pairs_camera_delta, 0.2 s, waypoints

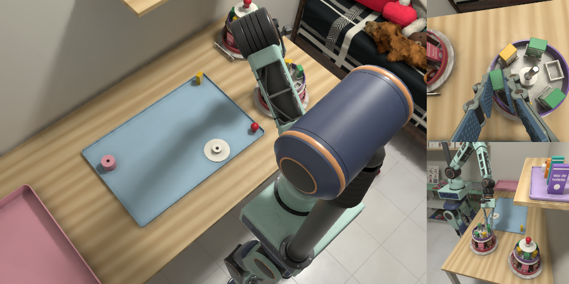R 229 -296 1528, 30 9 95, 78 55 -30, 18. Base. Camera 1374, 2 -49 -87

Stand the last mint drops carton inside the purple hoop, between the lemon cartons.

position x=+0 y=+1 z=+2 rotation rx=+0.1 ry=+0.0 rz=+0.1 grip=-1 | base forward=+0 left=+0 turn_left=+0.0
